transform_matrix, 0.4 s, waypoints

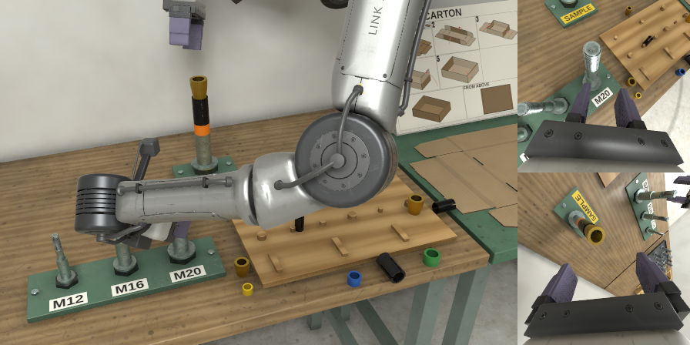R 481 0 301, -8 41 -91, -25 87 42, 94. L 333 342 135, -6 -74 -67, -100 8 0, 40. Base. Camera -68 915 672, 33 -77 -55, -92 -39 -1
right matrix: -0.964 -0.255 -0.079 0.481 -0.264 0.873 0.409 0.000 -0.035 0.415 -0.909 0.301; gripper: 0.094
left matrix: -0.051 -0.997 -0.058 0.333 -0.673 0.077 -0.736 0.342 0.738 0.002 -0.675 0.135; gripper: 0.040
base: 0.000 0.000 0.000

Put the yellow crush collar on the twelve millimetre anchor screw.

right matrix: -0.964 -0.254 -0.079 0.480 -0.264 0.874 0.408 -0.001 -0.035 0.414 -0.909 0.301
left matrix: 0.104 -0.988 0.118 0.214 -0.662 -0.157 -0.732 0.311 0.742 -0.002 -0.671 0.056; gripper: 0.032
